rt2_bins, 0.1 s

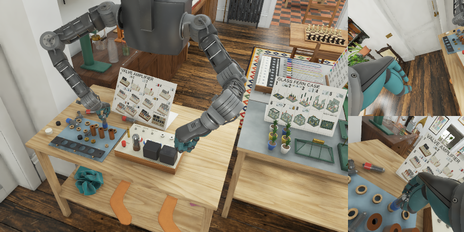R 239 -248 930, 0 -1 -100, -100 4 0, 21, tips 15 30 124, 24 66 125, 6 65 125, -10 42 57. L 652 371 1289, 2 -5 -100, -49 87 -5, 4, tips 15 -33 124, 16 -61 125, 7 -43 74, -10 -40 66. Base. Camera 1247 519 1936, -74 -24 -63, -33 94 3

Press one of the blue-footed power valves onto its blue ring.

0 130 140 139 128 128 124 238 128 129 128 128 128 128 128 127 128 127 129 128 128 128 128 128 128 128 242 128 128 128 128 128 128 128 128 128 128 128 128 128 128 128
